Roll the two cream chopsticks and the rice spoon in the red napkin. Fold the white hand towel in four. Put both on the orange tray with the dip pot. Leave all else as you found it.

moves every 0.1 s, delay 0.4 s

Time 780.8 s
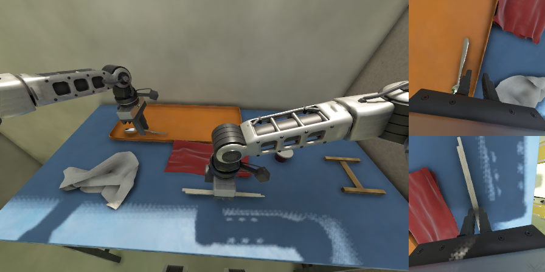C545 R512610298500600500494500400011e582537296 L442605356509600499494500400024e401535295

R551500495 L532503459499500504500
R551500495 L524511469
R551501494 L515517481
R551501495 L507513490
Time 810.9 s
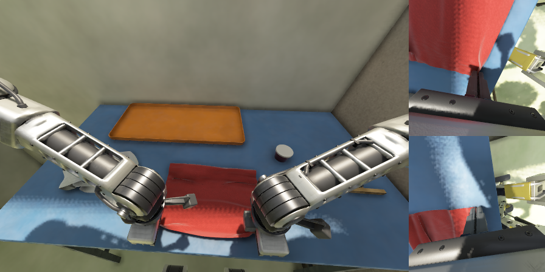C545 R534614275511599501494502400002e596536289 L466614280489599503493502400002e407532299

R505476545e502483496 L505477544e504485501
R505484548500500500500e497491502 L505484547e509490505
R505492550e493497506 L505492549
R505502550e490501509 L505502549
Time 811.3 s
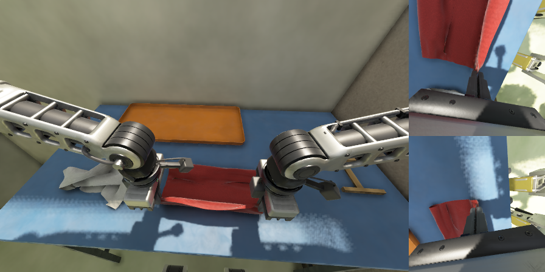C545 R535600290500600500494500400002e605526282 L468600295500600500494500400002e399523293

R505511549 L505511548
R504517545 L505517544
R504520540 L504521539
R504520530501500500500 L503521530
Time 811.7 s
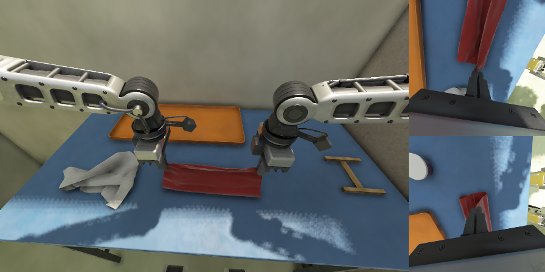C545 R538594311500600499494499400002e602524284 L470594316500600500494500400002e404521296

R503519522 L502519522
R501519519 L502518518
R501519517 L502519516
R501516514 L502517513
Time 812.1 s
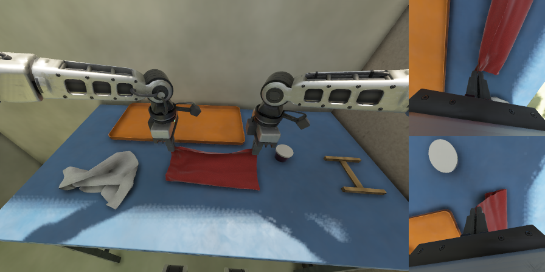C545 R539600328500600499494499400002e597528288 L472600332500600499494499400002e410526300

R501512511 L501512510
R501507506 L500506506
L500502502
hold
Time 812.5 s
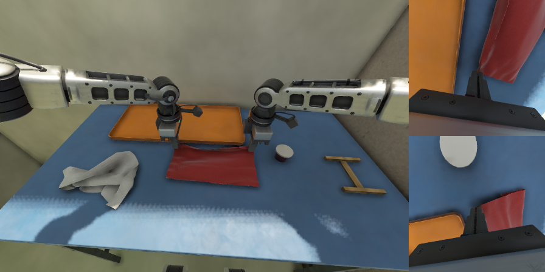C545 R540609338500600500494500400002e591534292 L473609342500600500494500400002e417532303

hold
hold
hold
R500498504e498496501 L500500502
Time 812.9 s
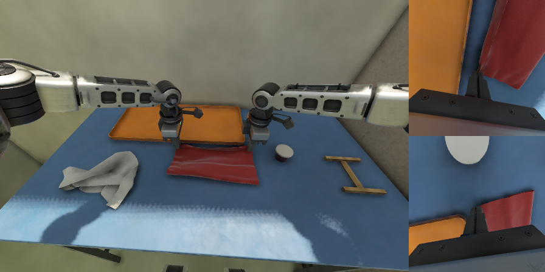C545 R541612341500600500494500400002e590535293 L473612344500600500494500400002e418533304

R501497508 L500500503
R500497510 L500500504
R500498509 L501499504
R500499505
L500500500
